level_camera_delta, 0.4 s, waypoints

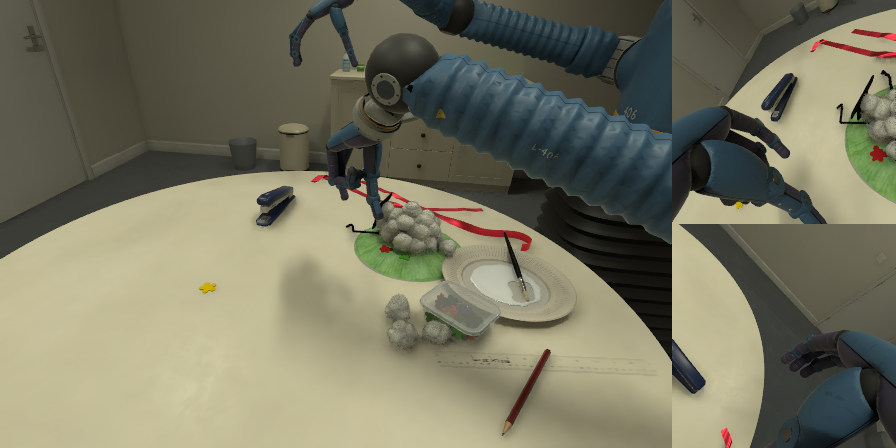R -22 94 968, 0 100 0, -99 0 16, 116, tips 15 -27 139, 23 111 142, 6 111 142, -11 111 137. L 46 268 567, 7 100 4, 60 -1 -80, 46, tips 15 2 143, 15 -84 142, 6 -34 81, -9 -32 70. Camera 433, 1 48 88, 100 -2 0

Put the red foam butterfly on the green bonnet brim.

done
